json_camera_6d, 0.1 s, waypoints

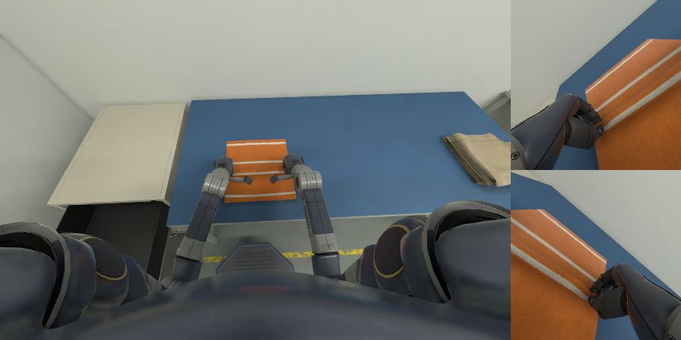R 139 0 772, -2 34 94, -7 -94 33, 0, tips 18 44 122, 22 60 126, 4 55 125, -13 56 122, -28 56 109. L -113 12 763, -1 34 94, 3 94 -34, 0, tips 19 -44 122, 21 -60 126, 4 -56 125, -12 -55 122, -28 -57 109. Base. Head -3 60. Camera 904, 0 -50 -87
{"right": {"position": [0.139, 0.000, 0.772], "rotation": [-0.998, 0.058, -0.038, -0.068, -0.940, 0.333], "gripper": 0.000, "thumb": [0.018, 0.044, 0.122], "index": [0.022, 0.060, 0.126], "middle": [0.004, 0.055, 0.125], "ring": [-0.013, 0.056, 0.122], "little": [-0.028, 0.056, 0.109]}, "left": {"position": [-0.113, 0.012, 0.763], "rotation": [1.000, -0.024, 0.017, 0.028, 0.941, -0.337], "gripper": 0.000, "thumb": [0.019, -0.044, 0.122], "index": [0.021, -0.060, 0.126], "middle": [0.004, -0.056, 0.125], "ring": [-0.012, -0.055, 0.122], "little": [-0.028, -0.057, 0.109]}, "base": [0.000, 0.000, 0.000], "head": [-0.051, 1.051]}

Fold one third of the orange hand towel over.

{"right": {"position": [0.140, -0.002, 0.773], "rotation": [-0.997, 0.066, -0.043, -0.077, -0.938, 0.339], "gripper": 0.021, "thumb": [0.013, 0.024, 0.125], "index": [0.021, 0.064, 0.125], "middle": [0.004, 0.066, 0.125], "ring": [-0.012, 0.065, 0.122], "little": [-0.028, 0.066, 0.109]}, "left": {"position": [-0.113, 0.008, 0.765], "rotation": [1.000, -0.021, 0.014, 0.024, 0.940, -0.341], "gripper": 0.022, "thumb": [0.013, -0.024, 0.124], "index": [0.021, -0.064, 0.125], "middle": [0.004, -0.065, 0.125], "ring": [-0.012, -0.064, 0.122], "little": [-0.028, -0.066, 0.109]}, "base": [0.000, 0.000, 0.000], "head": [-0.055, 1.051]}
